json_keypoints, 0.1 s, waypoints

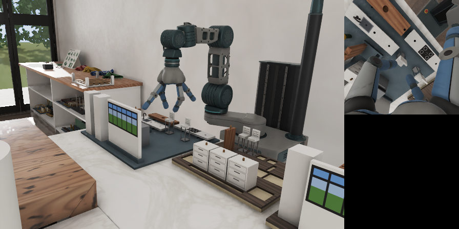R 436 -130 127, 0 0 -100, 2 100 0, 37, tips 0 -28 157, 124 0 138, 0 28 158, -124 0 138. Base. Camera 1131 688 404, -63 -73 -28, -76 65 3
{"arm": {"points": [436.0, -130.0, 247.0, 435.9, -158.4, 127.0, 436.8, -101.6, 127.0], "thumb": [0.0, -27.8, 157.1], "index": [124.4, 0.0, 137.7], "middle": [0.0, 28.1, 157.7], "ring": [-123.9, 0.0, 138.3]}, "base": [0.0, 0.0, 0.000]}

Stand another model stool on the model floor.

{"arm": {"points": [435.8, -134.3, 240.5, 435.7, -163.2, 120.7, 436.5, -106.9, 120.4], "thumb": [0.0, -27.7, 157.2], "index": [123.8, 0.0, 137.4], "middle": [0.0, 27.1, 156.8], "ring": [-124.1, 0.0, 138.7]}, "base": [0.1, 0.0, 0.000]}
